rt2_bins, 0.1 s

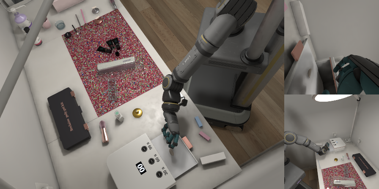R 188 589 810, 23 65 -72, -53 71 47, 29, tips 12 11 91, 13 69 92, 5 36 62. Camera 114 765 1602, 25 -38 -89, -94 -30 -14

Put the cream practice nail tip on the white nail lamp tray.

0 128 126 139 127 133 124 157 128 127 129 128 130 129 128 128 128
